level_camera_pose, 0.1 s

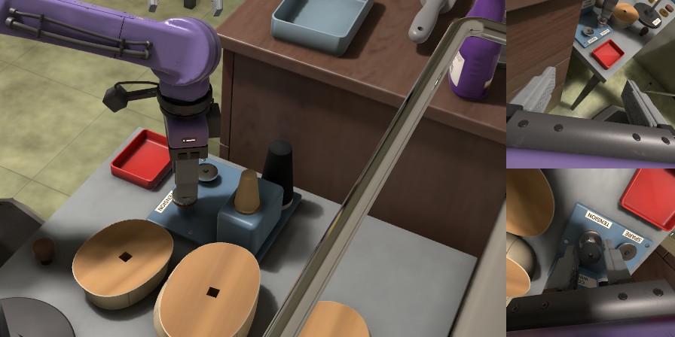R -51 759 787, 0 100 0, -18 0 98, 37. L -69 679 1100, 8 56 -82, -97 -14 -20, 94. Camera 838, 4 68 73, 100 -6 0
R487690447500600500482500598037 L483670525508556418403486480094

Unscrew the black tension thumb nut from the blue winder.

R487690447500600500473500596000
